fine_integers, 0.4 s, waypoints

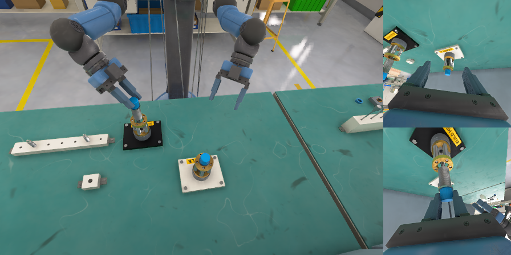R 566 -63 204, 22 64 -74, -95 31 -1, 29. L 511 229 187, 59 -23 -78, 37 93 1, 78. Camera 939 123 629, -57 1 -82, -8 99 7
56583,-6276,20391,-14542,20071,5590,2898,51081,22937,18734,4699,24196,-1583,7808

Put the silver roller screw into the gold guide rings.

56610,-6318,19839,-14517,20060,5597,2408,51063,22884,18759,4703,24193,-1575,7808
